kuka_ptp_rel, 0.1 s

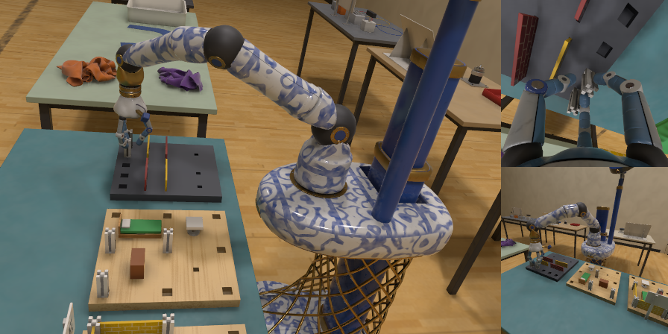R joints 1 57 -44 74 40 65 -48, 572 -241 52, -1 1 -100, 100 0 -1, 32, tips 0 -23 146, 21 12 147, -21 13 146. Torso joints 497. Base. Camera 497 920 692, -22 -83 -51, -98 17 15

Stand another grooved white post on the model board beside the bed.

PTP_REL {A1 0.01, A2 0.02, A3 0.04, A4 0.09, A5 0.03, A6 -0.11, A7 -0.05}
GRIP(24.0)
SET_thumb({thumb_x 0.0, thumb_y 1.3, thumb_z 0.0})
SET_index({index_x -1.1, index_y -1.1, index_z 0.0})
SET_middle({middle_x 1.1, middle_y -1.1, middle_z 0.0})
